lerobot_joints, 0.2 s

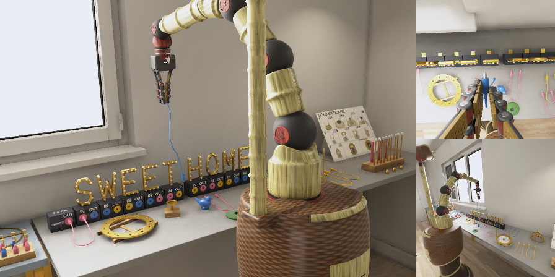R joints -9 20 11 72 -1 74 9, 686 99 461, 6 -1 -100, -1 -100 1, 10. Torso joints 244. Base. Camera -813 847 671, 82 -52 -22, -54 -84 -3
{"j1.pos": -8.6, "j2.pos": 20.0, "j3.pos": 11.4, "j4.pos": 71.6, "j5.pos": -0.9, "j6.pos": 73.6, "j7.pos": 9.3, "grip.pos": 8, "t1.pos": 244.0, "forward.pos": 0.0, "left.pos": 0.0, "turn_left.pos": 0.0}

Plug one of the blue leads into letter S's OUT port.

{"j1.pos": -8.6, "j2.pos": 20.0, "j3.pos": 11.4, "j4.pos": 71.6, "j5.pos": -0.8, "j6.pos": 73.6, "j7.pos": 9.2, "grip.pos": 0, "t1.pos": 244.0, "forward.pos": -0.3, "left.pos": 37.8, "turn_left.pos": 0.0}
